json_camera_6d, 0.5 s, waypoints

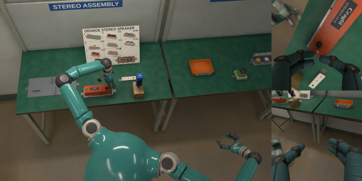R 553 304 1559, -45 -31 84, 85 -42 30, 62, tips 0 -40 145, 12 39 147, -12 39 147. L -189 -38 1774, 1 58 81, -61 -64 46, 10, tips 0 14 129, 12 -13 131, -12 -12 130. Base. Camera 1591, 5 -51 -86
{"right": {"position": [0.553, 0.304, 1.559], "rotation": [-0.263, -0.851, -0.454, 0.853, -0.425, 0.303], "gripper": 0.062, "thumb": [0.000, -0.040, 0.145], "index": [0.012, 0.039, 0.147], "middle": [-0.012, 0.039, 0.147]}, "left": {"position": [-0.189, -0.038, 1.774], "rotation": [-0.793, 0.500, -0.348, -0.609, -0.643, 0.465], "gripper": 0.010, "thumb": [0.000, 0.014, 0.129], "index": [0.012, -0.013, 0.131], "middle": [-0.012, -0.012, 0.130]}, "base": [0.000, 0.000, 0.000]}

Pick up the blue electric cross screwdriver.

{"right": {"position": [0.553, 0.304, 1.558], "rotation": [-0.263, -0.851, -0.454, 0.853, -0.425, 0.303], "gripper": 0.061, "thumb": [0.000, -0.040, 0.145], "index": [0.012, 0.039, 0.147], "middle": [-0.012, 0.039, 0.147]}, "left": {"position": [-0.189, -0.038, 1.774], "rotation": [-0.794, 0.499, -0.348, -0.608, -0.643, 0.465], "gripper": 0.010, "thumb": [0.000, 0.014, 0.129], "index": [0.012, -0.013, 0.131], "middle": [-0.012, -0.012, 0.130]}, "base": [-0.001, 0.001, 0.054]}
